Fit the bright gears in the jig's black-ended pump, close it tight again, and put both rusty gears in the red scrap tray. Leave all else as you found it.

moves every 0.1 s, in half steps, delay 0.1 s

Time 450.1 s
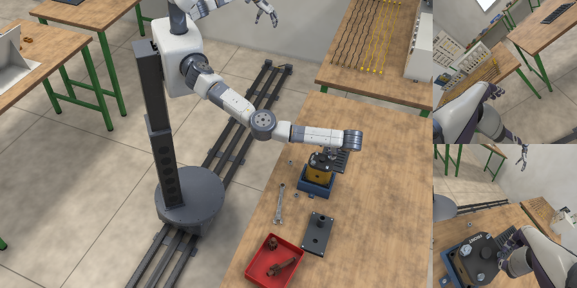C546 R609792515500600500500500600004t515533624i516561625m506543564r490542556l478542552e536744510 L563784767500600500408500539096t515510623i521397625m504396626r487396622l471397603e467752754

R499500499500570500500
R497500497500600500500
R499500499500612500500
R499500499501606499500
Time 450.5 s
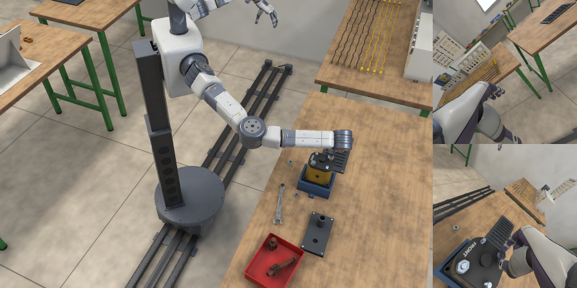C546 R609792515499600499533501595004t514533623i516561625m506544563r490543556l478542551e522743499 L563784767500600500408500539096t515510623i521397625m504396626r487396622l471397603e467752754

R500500500500594497500
R500500500500586497500t504511497m500501499
R499500499499582499500
R499500499500578500500
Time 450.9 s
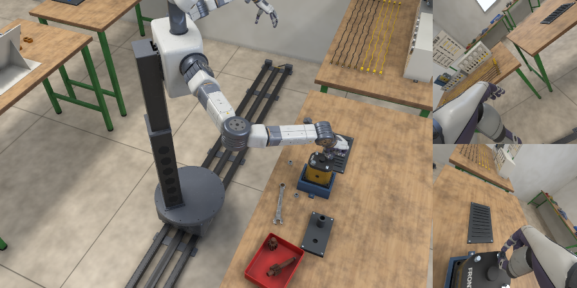C546 R609792515499600500589501545004t513534623i516561625m506544563r490543556l478542551e509733491 L563784767500600500408500539096t515510623i521397625m504396626r487396622l471397603e467752754

R499500499500578500500
R500500500500582500500
R500500500499590499500
R500500500499596499500
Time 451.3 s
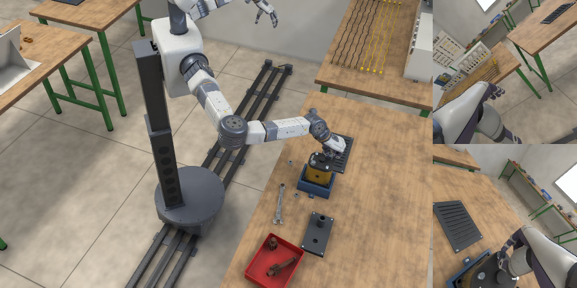C546 R609792515499600500600501493004t514534624i516561625m506545562r490543556l478542551e507732490 L563784767500600500408500539096t515510623i521397625m504396626r487396622l471397603e467752754

R500500500500608500500e554546529
R500502500499620501500
R500500500499628501500e589560562
R500500500499632501500t504512496i501489496
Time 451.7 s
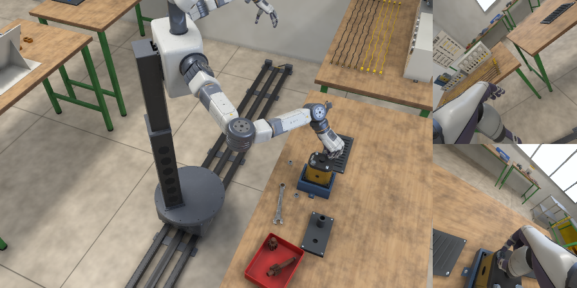C546 R609793515500600501571501430004t515534624i516561625m506545562r490543556l478542551e516740495 L563784767500600500408500539096t515510623i521397625m504396626r487396622l471397603e467752754

R500500500499630501500
R499500501497614503500t503508498i501493498
R499500501498560504500t501503500i501499500
R499500501498504504500t500499500i500502500
